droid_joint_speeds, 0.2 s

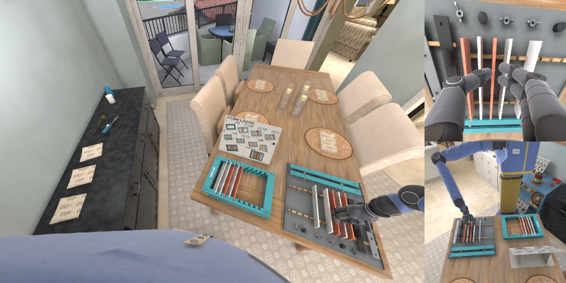R joints 71 73 -108 101 -54 -9 25, 559 -577 88, 0 6 -100, 1 100 6, 12, tips 0 -18 177, 15 17 178, -15 17 178. Torso joints 928. Base. Camera 127 16 975, 61 24 -76, 35 -94 -1

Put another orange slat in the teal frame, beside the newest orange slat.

[-0.03, -0.01, 0.00, -0.03, 0.03, 0.00, -0.02, 0.92, 0.000, 0.000, 0.000, 0.000, 0.000, 0.000, 0.000, 0.000, 0.000, 0.000, 0.000, 0.000, 0.00]
